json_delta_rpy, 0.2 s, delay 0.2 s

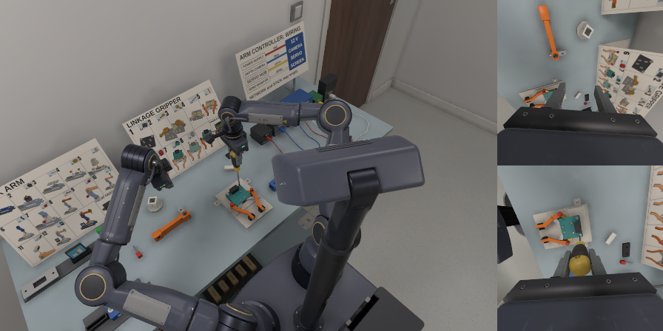R 496 -171 198, 0 3 -100, 100 -10 -1, 33. L 551 77 255, 34 -27 -90, 91 -16 39, 55. Base. Camera -112 228 1007, 52 -39 -76, -66 -75 -6

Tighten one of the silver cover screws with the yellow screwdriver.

{"right": {"position": {"x": 0.3, "y": -0.2, "z": 0.4}, "rotation": {"roll": 0.1, "pitch": 0.1, "yaw": 24.7}, "grip": 0.00}}
